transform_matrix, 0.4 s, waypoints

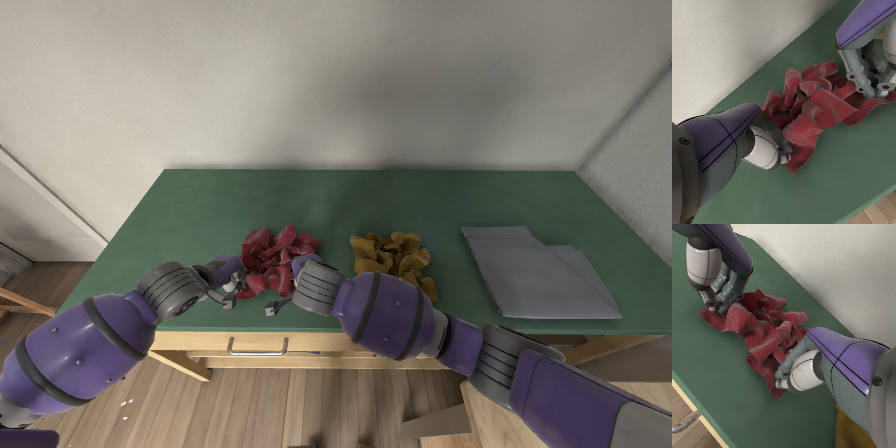R 380 72 153, 0 0 -100, 96 29 1, 0, tips 15 42 125, 21 53 126, 4 51 126, -12 47 122. L 382 235 152, 0 0 -100, -100 8 0, 0, tips 15 -46 122, 21 -56 125, 4 -53 125, -12 -52 122. Base. Head 0 49. Camera 96 0 713, 66 0 -75, 0 -100 0
right matrix: -0.286 0.958 0.004 0.380 0.958 0.286 0.003 0.072 0.001 0.005 -1.000 0.153; gripper: 0.000; thumb: 0.015 0.042 0.125; index: 0.021 0.053 0.126; middle: 0.004 0.051 0.126; ring: -0.012 0.047 0.122
left matrix: -0.080 -0.997 0.000 0.382 -0.997 0.080 -0.001 0.235 0.001 0.000 -1.000 0.152; gripper: 0.000; thumb: 0.015 -0.046 0.122; index: 0.021 -0.056 0.125; middle: 0.004 -0.053 0.125; ring: -0.012 -0.052 0.122
base: 0.000 0.000 0.000
head: 0.001 0.851

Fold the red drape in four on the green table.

right matrix: -0.286 0.958 0.003 0.380 0.958 0.286 0.002 0.072 0.001 0.004 -1.000 0.154; thumb: 0.015 0.044 0.125; index: 0.021 0.050 0.125; middle: 0.004 0.050 0.126; ring: -0.012 0.051 0.122
left matrix: -0.080 -0.997 0.000 0.382 -0.997 0.080 -0.001 0.235 0.001 0.000 -1.000 0.153; thumb: 0.015 -0.047 0.124; index: 0.021 -0.051 0.125; middle: 0.004 -0.049 0.125; ring: -0.013 -0.051 0.121
